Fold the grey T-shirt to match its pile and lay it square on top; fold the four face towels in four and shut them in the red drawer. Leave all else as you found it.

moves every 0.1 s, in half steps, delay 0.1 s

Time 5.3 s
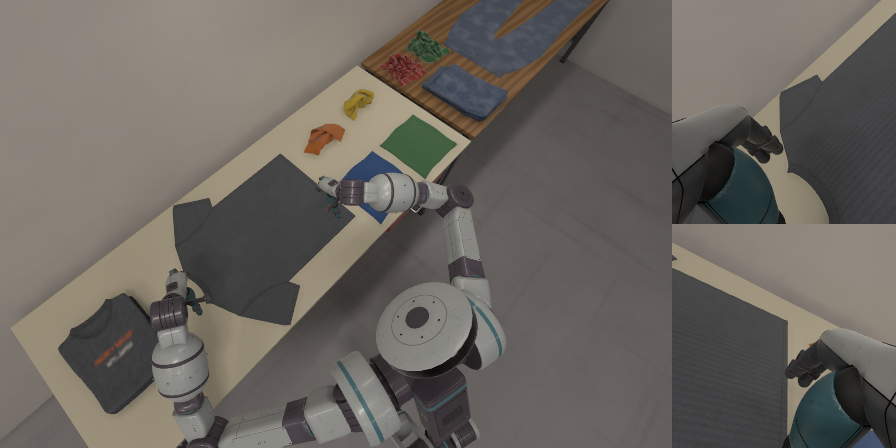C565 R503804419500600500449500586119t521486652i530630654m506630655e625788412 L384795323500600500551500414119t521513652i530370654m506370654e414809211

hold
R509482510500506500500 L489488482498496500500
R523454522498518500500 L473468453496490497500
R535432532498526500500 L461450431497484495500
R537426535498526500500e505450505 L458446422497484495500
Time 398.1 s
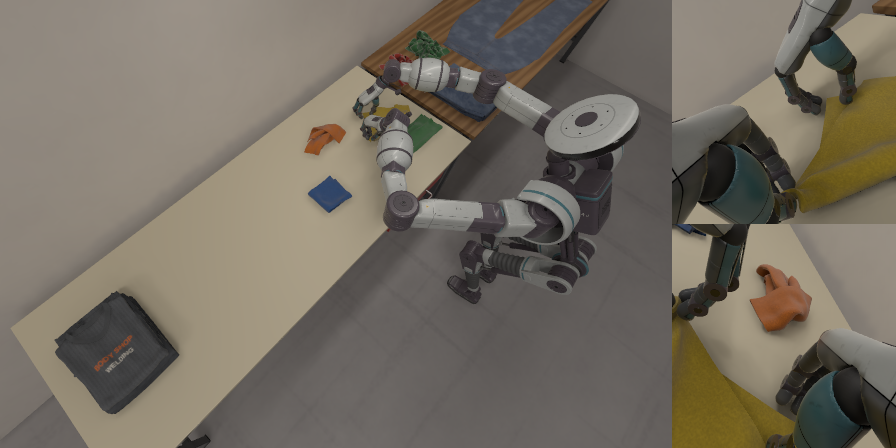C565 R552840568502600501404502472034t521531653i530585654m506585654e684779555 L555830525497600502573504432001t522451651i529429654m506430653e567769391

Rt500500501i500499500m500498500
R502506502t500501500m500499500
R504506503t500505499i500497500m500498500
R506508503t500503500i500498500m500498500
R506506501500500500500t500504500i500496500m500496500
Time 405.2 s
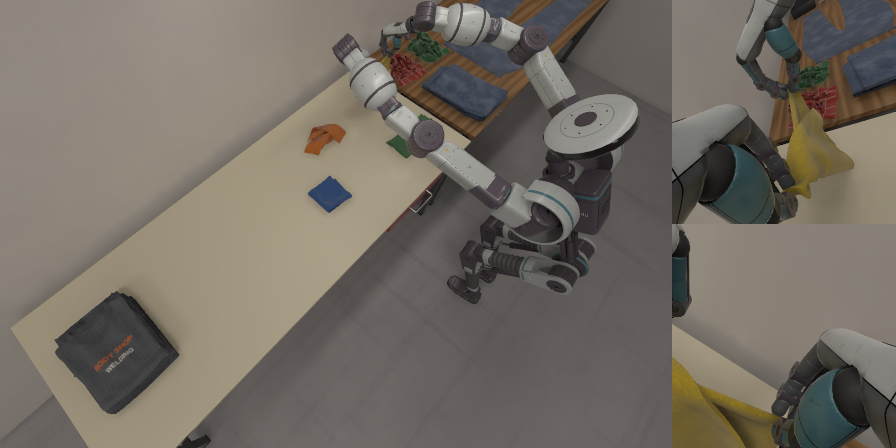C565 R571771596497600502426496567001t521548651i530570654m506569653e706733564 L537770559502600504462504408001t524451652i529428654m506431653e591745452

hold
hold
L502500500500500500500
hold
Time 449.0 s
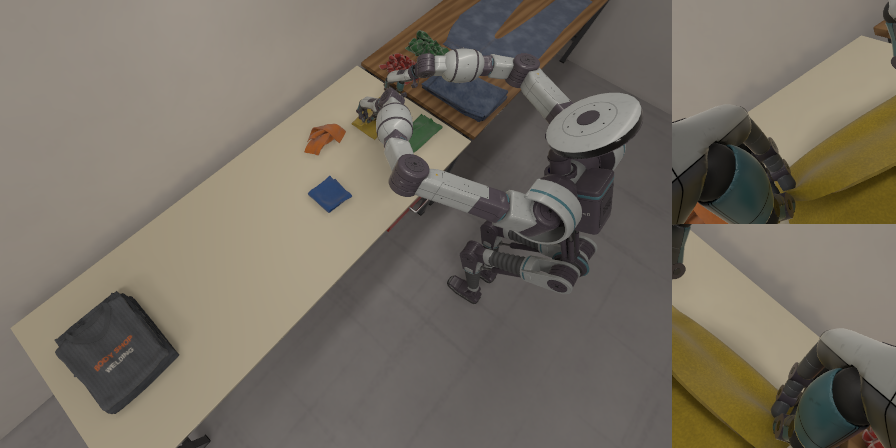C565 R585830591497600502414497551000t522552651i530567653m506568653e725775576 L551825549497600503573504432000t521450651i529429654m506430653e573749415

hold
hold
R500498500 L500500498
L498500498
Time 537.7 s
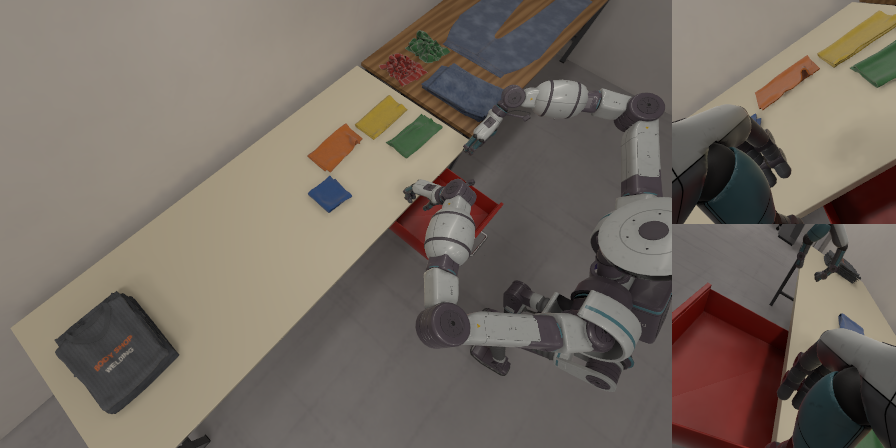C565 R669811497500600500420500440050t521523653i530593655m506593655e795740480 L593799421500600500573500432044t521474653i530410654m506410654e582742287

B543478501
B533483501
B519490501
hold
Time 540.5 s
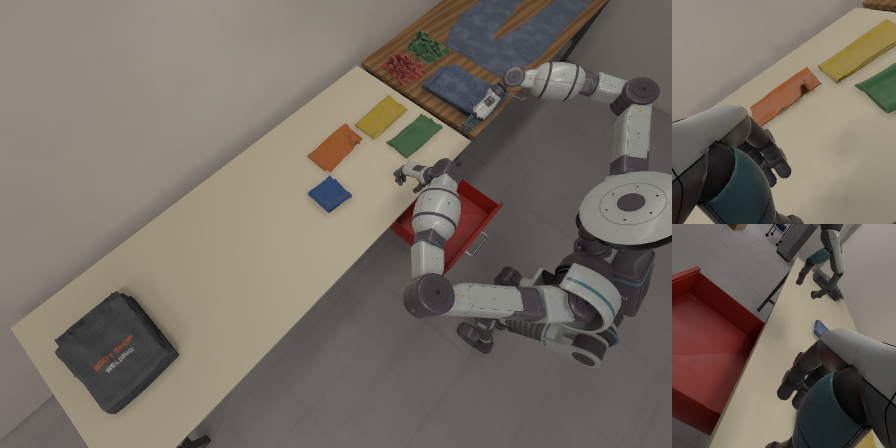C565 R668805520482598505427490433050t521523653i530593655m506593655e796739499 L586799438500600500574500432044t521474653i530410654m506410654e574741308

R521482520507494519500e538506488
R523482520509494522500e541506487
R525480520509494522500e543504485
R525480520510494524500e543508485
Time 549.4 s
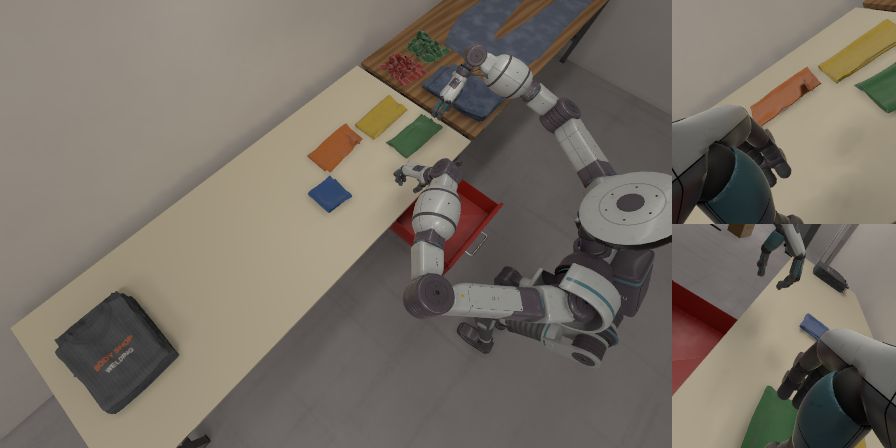C565 R633795531498600497427496432050t521523653i530593655m506593655e746771506 L586799438500600500574500432044t521474653i530410654m506410654e574742308

R474528508500498500500 L490500448500528500500
R466536509 L487500431500534500500
R466534507 L487502431500536498500
R470536509502498500500 L490500436500536498500
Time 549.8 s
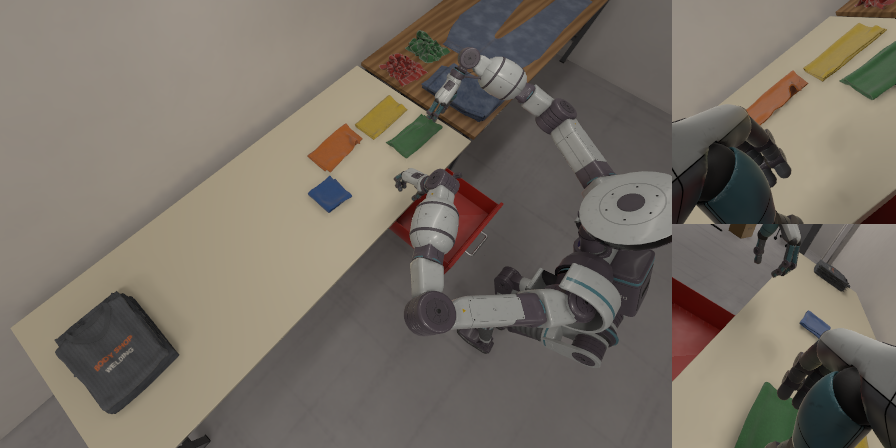C565 R628801532498600497428496431050t521523653i530593655m506593655e742771505 L585799428499600500560501420044t521474653i530410654m506410654e575744296

R474536510 L492500438500536498500e515518413
R474536508500498500500 L494500438500536498500e518516418
R477534506500498500500e471508493 L492500436500536498500e519518422
R477536506e475504492 L492500436500536498500
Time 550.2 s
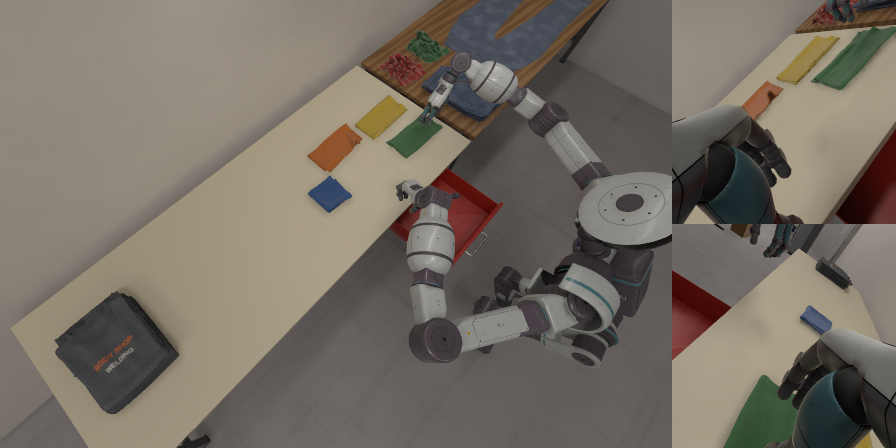C565 R623808534498600497429496430050t521523653i530593655m506593655e735774503 L583799415499600500538500407044t521474653i530410654m506410654e577748278

R479530507502498502500 L492498438500536498500
R483540503 L496506439498536498500
R483536505 L495506442498534498500
R483534505 L497510443498534498500
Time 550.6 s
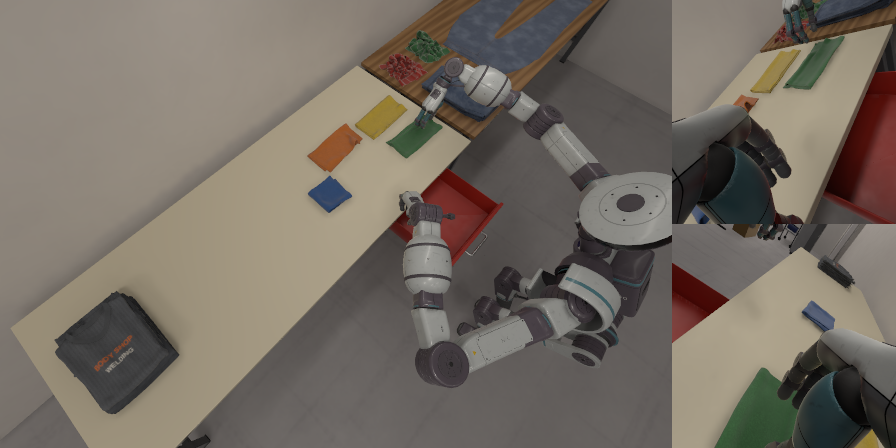C565 R619815535497600497430496429050t521523653i530593655m506593655e730776502 L582800402499600500513500401044t521474653i530410654m506410654e581753264

R485536504500498500500 L496514440500536498500
R486534502 L498518441500536500500
R486534502 L498522441498536500500
R487534504 L499522443498536498500
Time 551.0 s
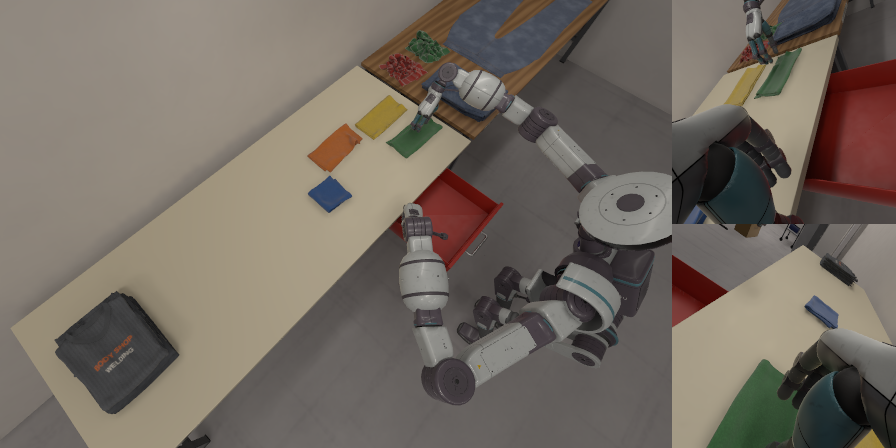C565 R616822536497600497431496428050t521523653i530593655m506593655e725779500 L582803390499600501488501401044t521474653i530410654m506410654e586757253

R488538502 L499524445498536498500
R489538502 L501526445498534498500
R491534503 L501528447498532498500
R496520501502498500500 L500518465498522498500
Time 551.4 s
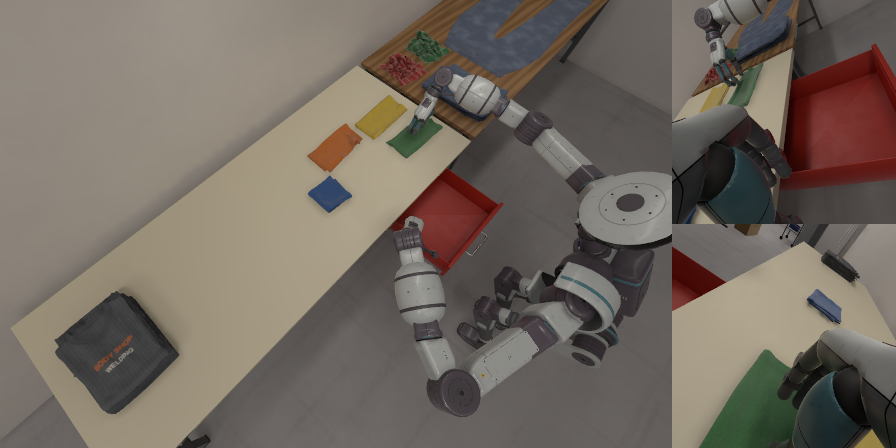C565 R613830536497600497430496428050t521523653i530593655m506593655e721782498 L582808379500600500464500407044t521474653i530410654m506410654e589761246

hold
hold
L502500502
hold
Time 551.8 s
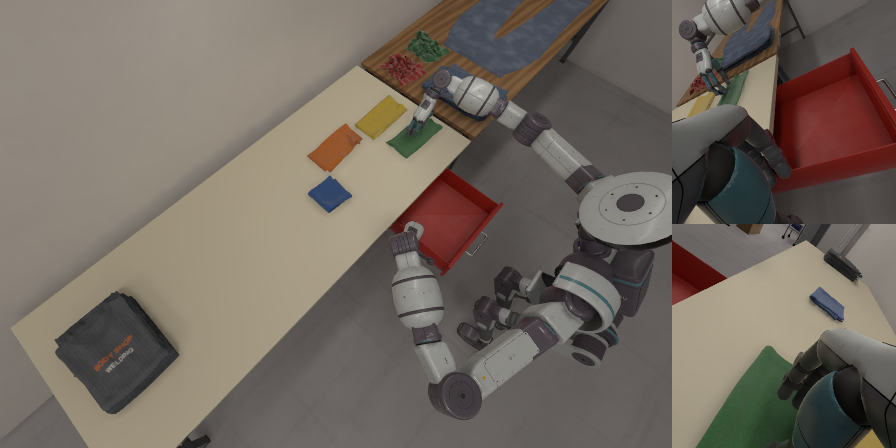C565 R613832536497600498431496428050t521523653i530593655m506593655e720783498 L582809376500600500458500409044t521474653i530410654m506410654e590762244

R500500500
hold
L500502500
hold
hold
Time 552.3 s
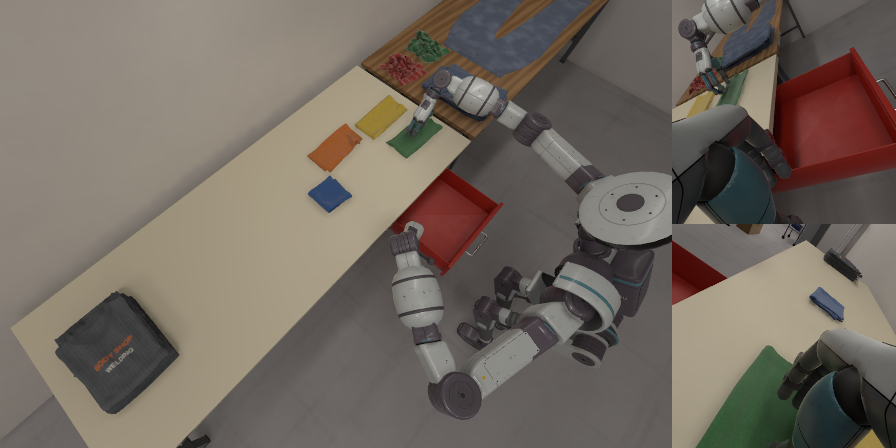C565 R613832536497600498431496428050t521523653i530593655m506593655e721783498 L582810376500600500458500409044t521474653i530410654m506410654e590762245

hold
R500520500e500502500 Le500492498
R500538500
R500538500
R500524500
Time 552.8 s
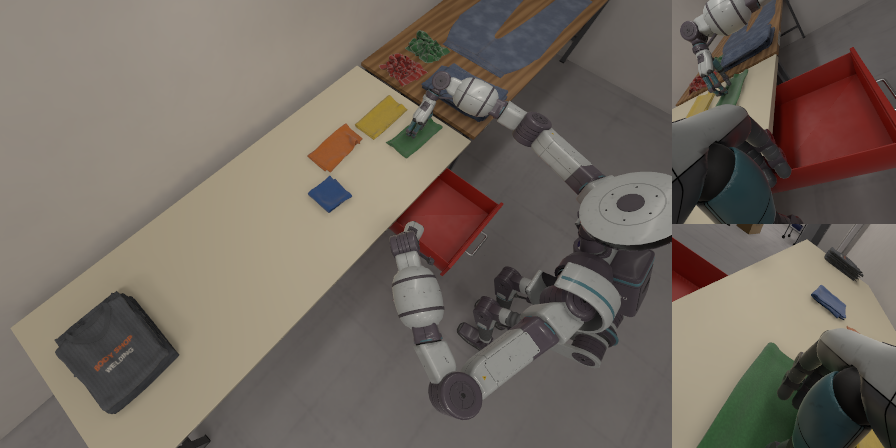C565 R613835536497600498431496428050t521523653i530593655m506593655e720784498 L582809376500600500458500409044t521474653i530410654m506410654e590761245

R500516500
R500514500
hold
hold
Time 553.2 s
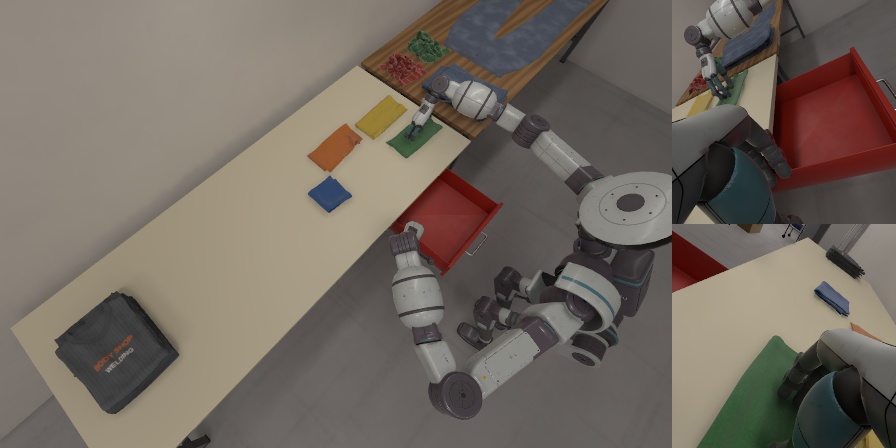C565 R613839536497600498431496428050t521523653i530593655m506593655e720785497 L582809376500600500458500409044t521474653i530410654m506410654e590761245

hold
Rt500501500i500499500m500499500
Rt501506499i500496499m500498499
Rt501510499i500494499m500496499
R500506500498500500500t501512498i500493499m500496499
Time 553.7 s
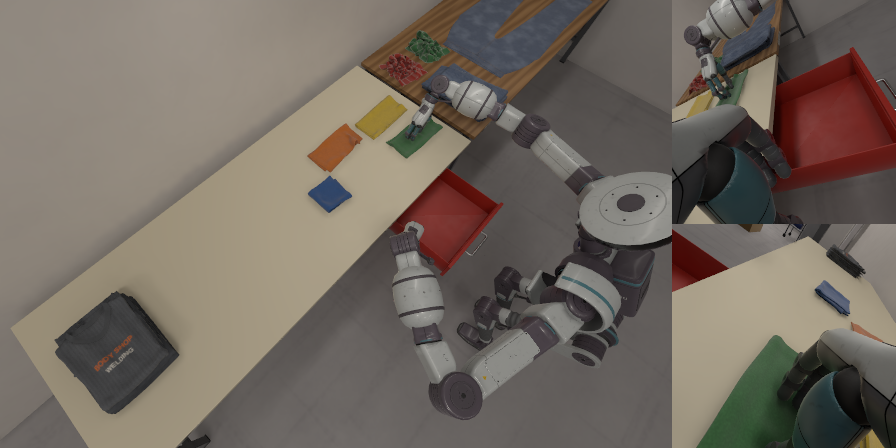C565 R613839536497600498431497428046t521525653i530591654m506592654e720785497 L582810376500600500458500409044t521474653i530410654m506410654e590761245

Rt501510499i500494500m500497500
R500504500t501508499i500495500m500497500
Ri500496500m500497500
Rt500505499i500496499m500496499
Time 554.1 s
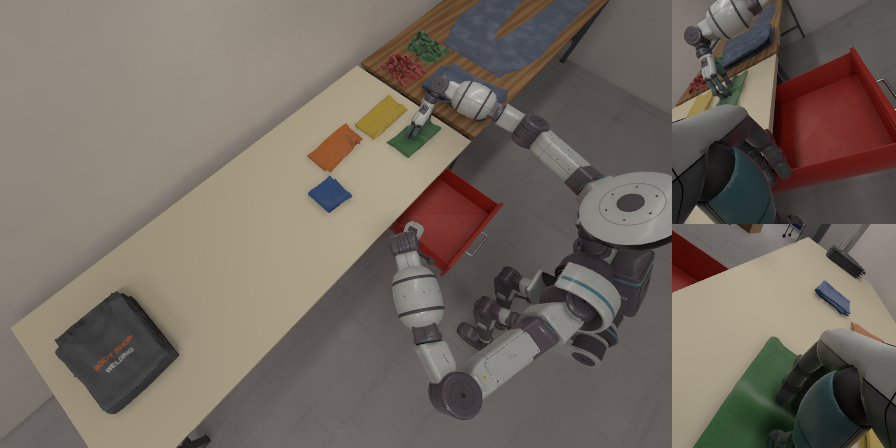C565 R613839536498600498431497428030t522536652i530585654m506588654e720785497 L582810376500600500458500409044t521474653i530410654m506410654e590761245

Rt500502500m500497500
Rt500503500i500496500m500497500
Rm500497500
Rt500504500i500496500m500497500
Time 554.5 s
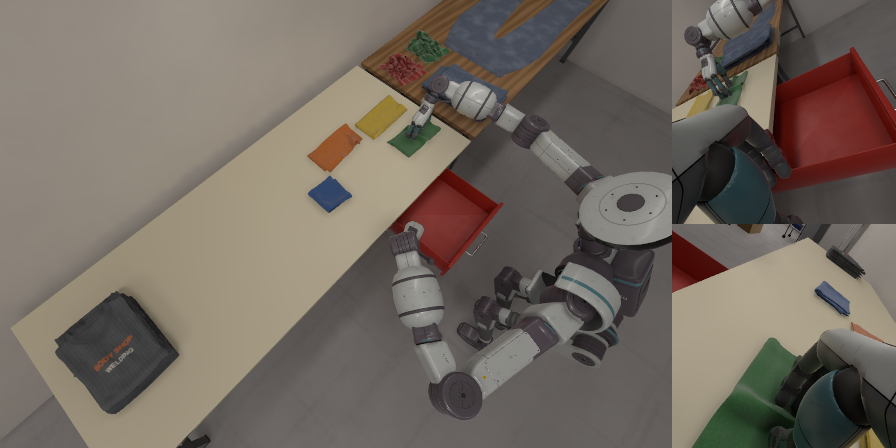C565 R613839536497600497431496428023t522539651i530581654m506584653e720786497 L582810376500600500458500409044t521474653i530410654m506410654e590761245

Rt500504500m500497500
Rt500505499i500496499m500497500
Rm500497500
Rt500504499i500496499m500497500
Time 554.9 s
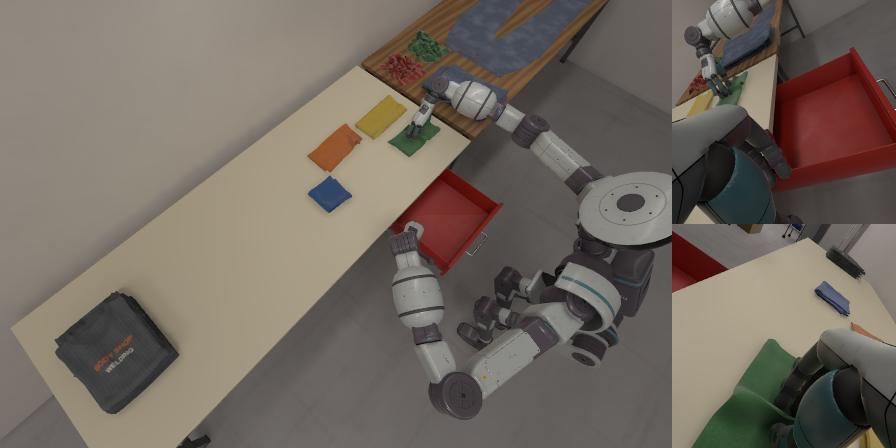C565 R613839536497600497431496428015t522543651i530577653m506580653e720786497 L582810376500600500458500409044t521474653i530410654m506410654e590761245

Rm500497500
Rt500503500
Rt500503500i500497500m500498500
Rt500504500
Rt500504499i500496500m500497500
Rt500505498
Rt500505499i500496499m500497499
Ri500496499m500497499
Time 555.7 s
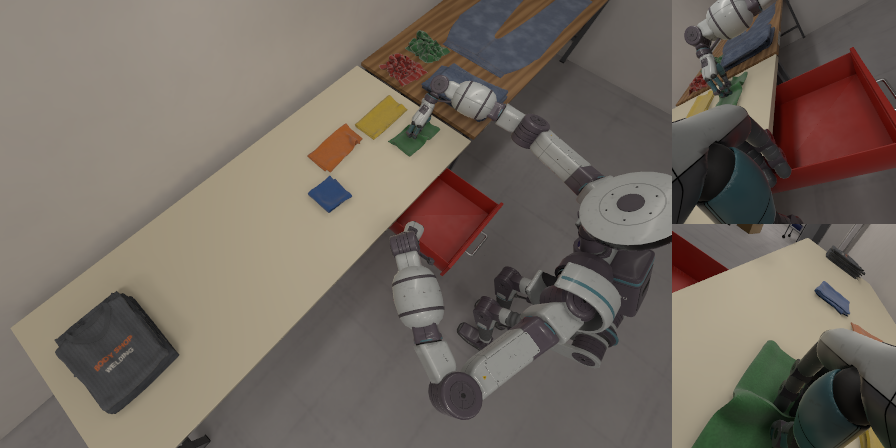C565 R613839536497600497431496428008t522546651i530574654m506576654e720786497 L582810376500600500458500409044t521474653i530410654m506410654e590761245

hold
Rt500505499i500496499
Ri500495499m500497500
hold
Rt500505498
Rt500506498i500495498m500497499
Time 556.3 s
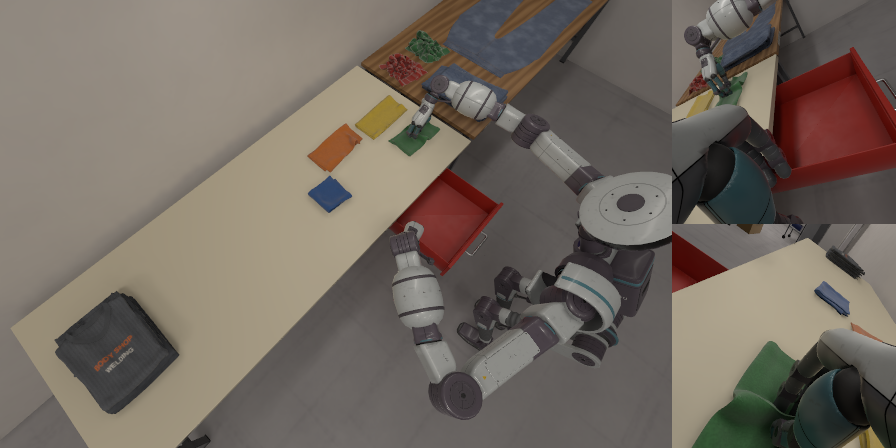C565 R613839536497600497431496428006t522547651i530573654m506574654e720786497 L582810376500600500458500409044t521474653i530410654m506410654e590761245

R502500502
R502490502
R502482502
R500476500
R500474500
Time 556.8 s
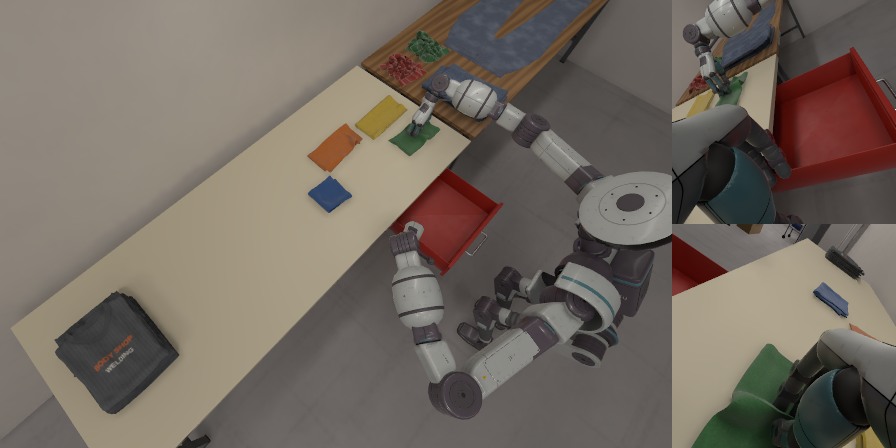C565 R613837536498600497431496428005t522547651i530572653m506573654e720785497 L582810376500600500458500409044t521474653i530410654m506410654e590761245

R500474500
R500466500
R500448498
R500430498e503462507
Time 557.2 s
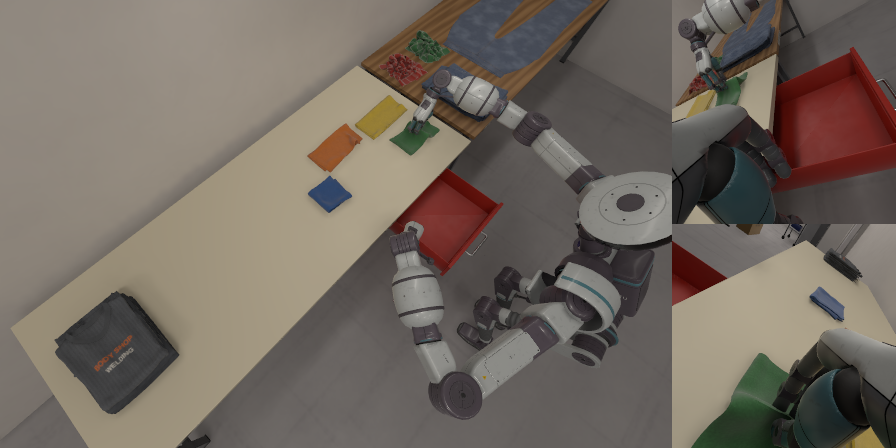C565 R613830536497600497431496428004t522547651i530572653m506572654e720783498 L582810376500600500458500409044t521474653i530410654m506410654e590761245

R501426496
R503428496
R503428494
R508430491503500496500
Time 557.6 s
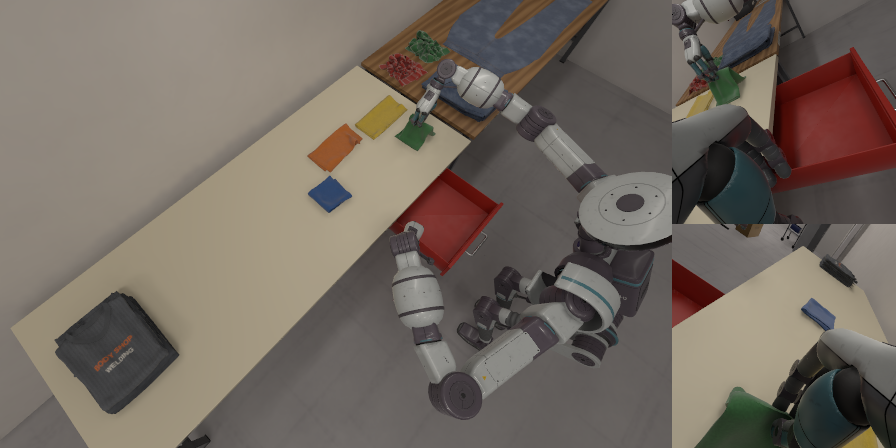C565 R613816536497600498431497428004t522547651i530572653m506572654e721776499 L582810376500600500458500409044t521474653i530410654m506410654e590761245

R513434480505498493500
R521440469508498491500e531468511
R527446458510498491500e542472515
R533460451510498491500e550480514
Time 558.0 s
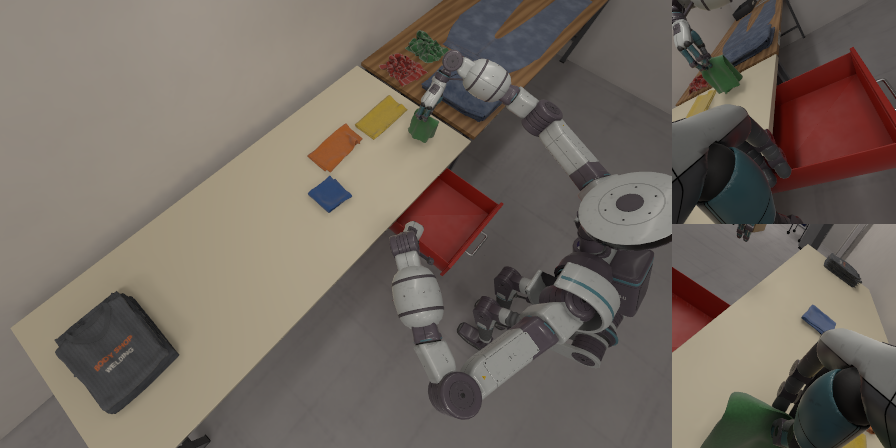C565 R616802531502600502432503427004t522547651i530572653m506572653e724769500 L582810376500600500458500409044t521474653i530410654m506410654e590761245

R536474445510498489500e550488514
R538488443510500489500e548494514
R539498440508500489500e549498512
R539492440508500489500
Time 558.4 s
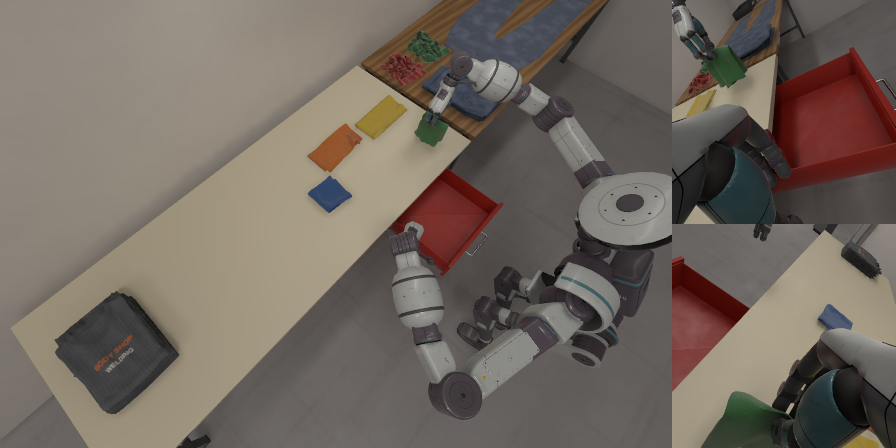C565 R624798520509599511433514427004t522548651i530572653m506572653e735767504 L582810376500600500458500409044t521474653i530410654m506410654e590762245

R540498440508500489500
R540498440510500489500
R539500438508500491500
R539500440508500491500e536494504
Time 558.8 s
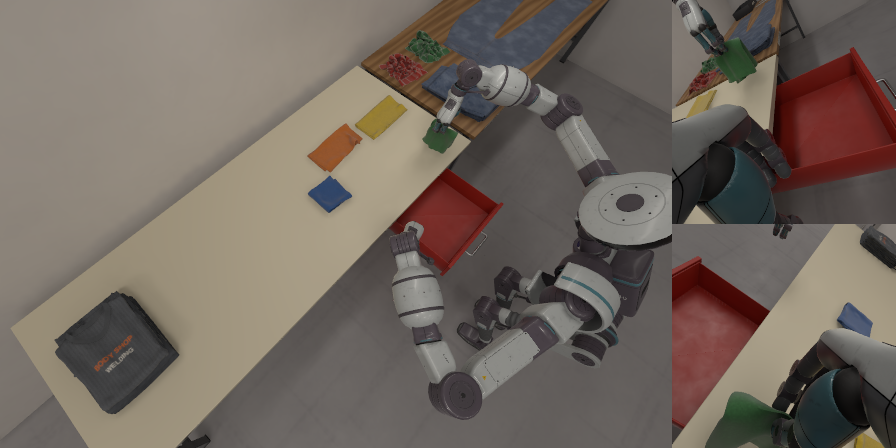C565 R633797508515597518434524429004t522548651i530572653m506572653e744765505 L582810376500600500458500409044t521474653i530410654m506410654e590761245

R539500440506500491500e530490503
R540500440508500491500e526488502
R539502438508500491500e524492502
R530500452505500493500
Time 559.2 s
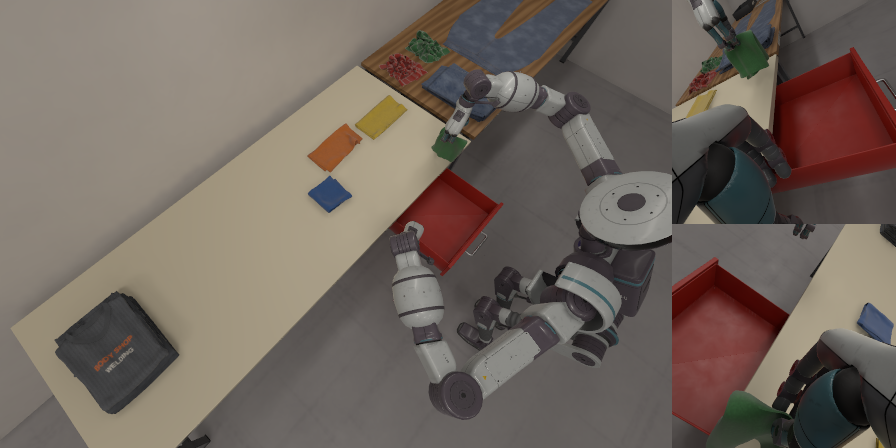C565 R641797496521595524435532431004t522548651i530572653m506572653e751764506 L582810376500600500458500409044t521474653i530410654m506410654e590761245

R516500476
hold
hold
hold
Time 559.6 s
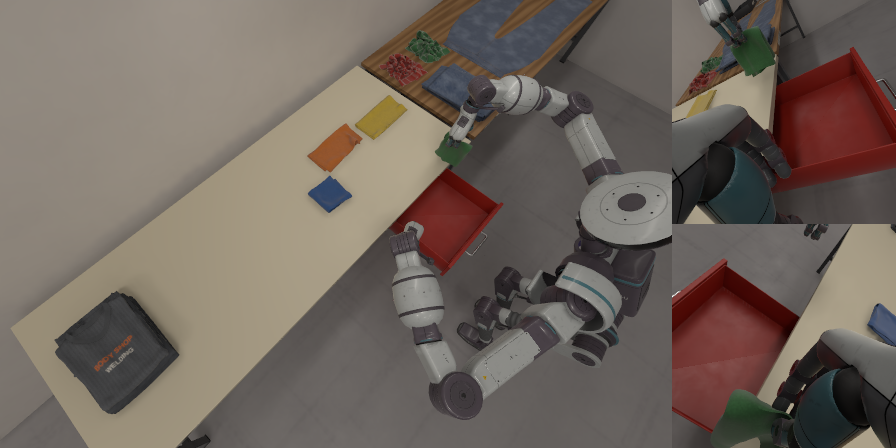C565 R644797491523594525436534431003t522548651i530572653m506572653e753763506 L582810376500600500458500409044t521474653i530410654m506410654e590760245

hold
R500500498
hold
hold
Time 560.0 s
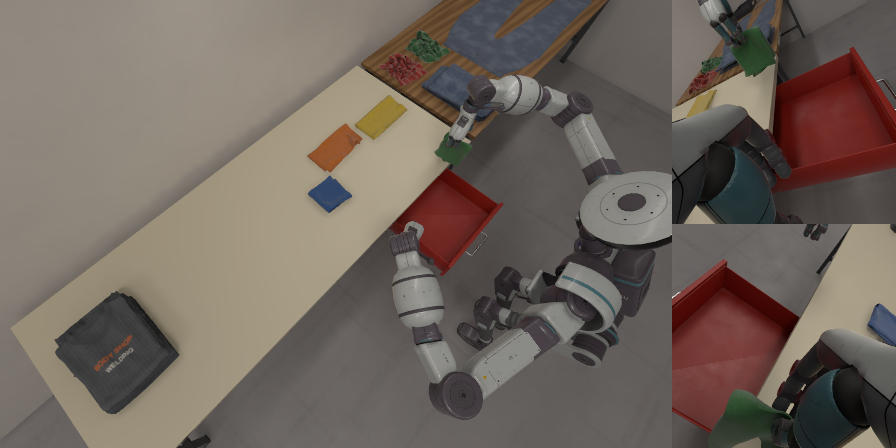C565 R644797491523594525436534431003t522548651i530572653m506572653e753763506 L582810376500600500458500409044t521474653i530410654m506410654e590760245

hold
hold
hold
hold
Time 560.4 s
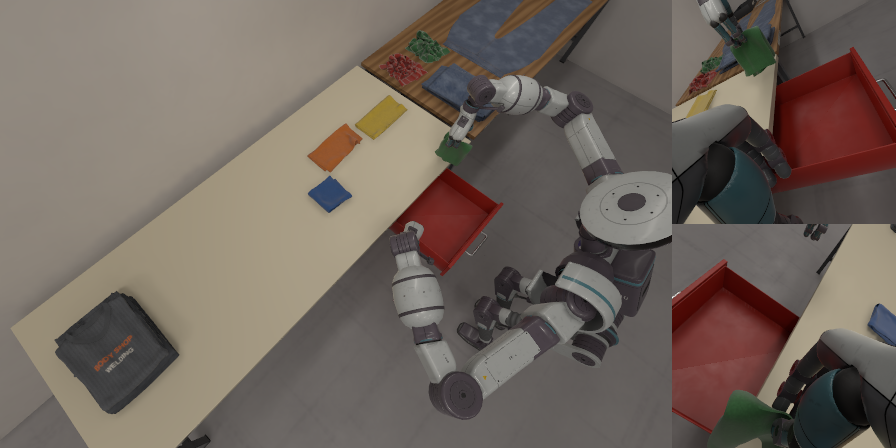C565 R644797491523594525436534431003t522548651i530572653m506572653e753763506 L582810376500600500458500409044t521474653i530410654m506410654e590760245

hold
hold
hold
hold
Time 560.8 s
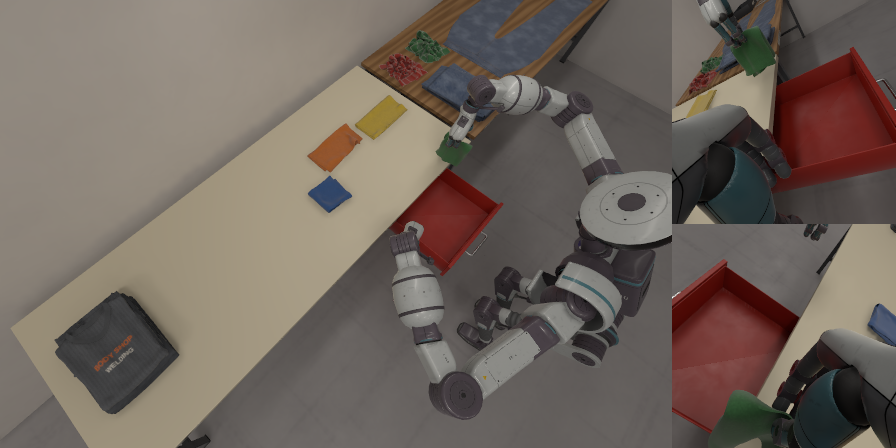C565 R644797491523594525436534431003t522548651i530572653m506572653e753763506 L582810376500600500458500409044t521474653i530410654m506410654e590760245

hold
hold
hold
hold
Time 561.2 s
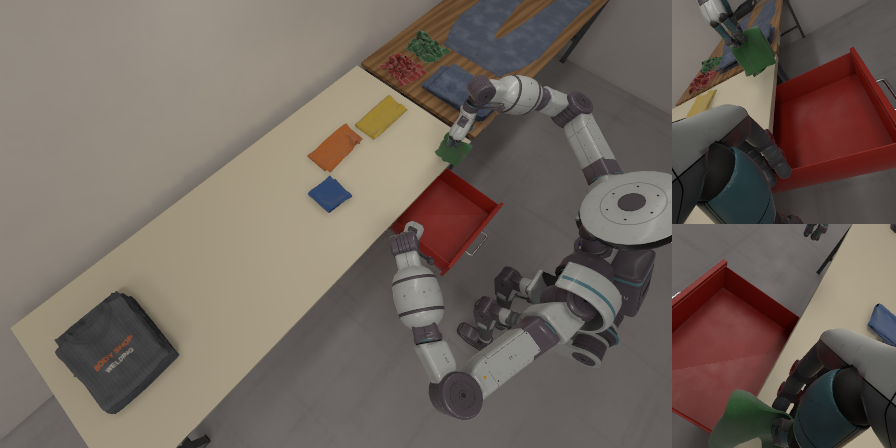C565 R644797491523594525436534431003t522548651i530572653m506572653e753763506 L582810376500600500458500409044t521474653i530410654m506410654e590760245

hold
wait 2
R521504473505500497500
R539510448507500493500
R552516434510500491500
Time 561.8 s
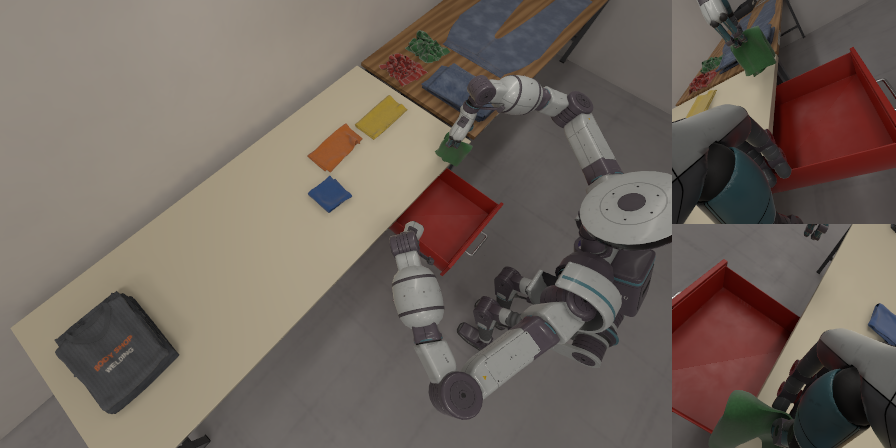C565 R645797490524594526436535431003t522548651i530572653m506572653e754763506 L582810376500600500458500409044t521474653i530410654m506410654e590760245

R552522434508500491500e526496502
R549528435508500491500
R549530437508500491500
R547532439508500491500
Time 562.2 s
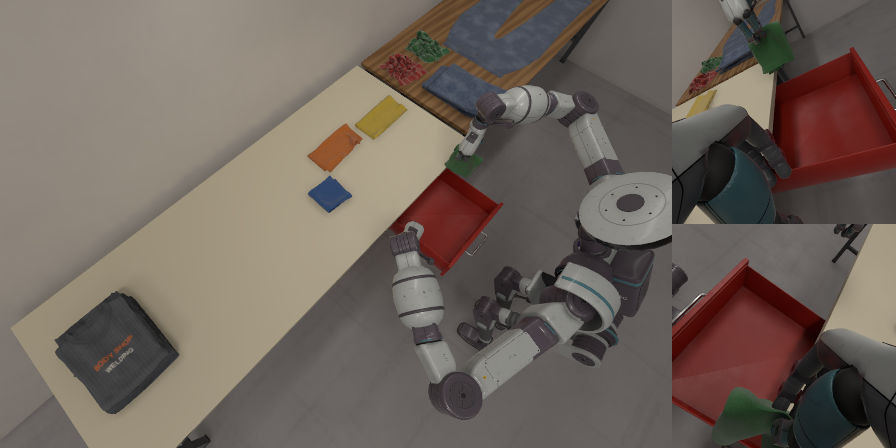C565 R656802476529590532439543434003t522548651i530572653m506572653e759763507 L582810376500600500458500409044t521474653i530410654m506410654e590762245

R548540441508500489500
R546544443510500489500e506506501
R544546444510500489500e502504500
R541548446508500491500e500508500
